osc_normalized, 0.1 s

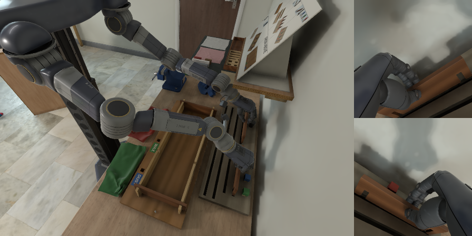R 769 -117 82, 14 0 -99, 99 0 14, 3, tips 15 37 124, 22 56 125, 6 56 125, -10 43 56, -22 42 51. L 767 143 82, 26 0 -97, -97 0 -26, 3, tips 15 -39 124, 23 -57 125, 6 -57 125, -10 -43 56, -22 -42 51. Base. Camera 642 -518 720, -23 64 -74, 94 35 1

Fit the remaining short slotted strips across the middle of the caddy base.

[0.000, 0.000, 0.000, 0.000, 0.000, 0.000, 1.00, 0.000, 0.000, 0.000, 0.000, 0.000, 0.000, 0.000, 0.000, 0.000, 0.000, 0.000, 0.000, 0.000, 0.000, 0.000, 0.001, -0.004, 0.003, 0.000, 0.000, 0.000, 1.00, 0.000, 0.000, 0.000, 0.000, 0.000, 0.000, 0.000, 0.000, 0.000, 0.000, 0.000, 0.000, 0.000, 0.000, 0.000, 0.000, 0.000, 0.000]
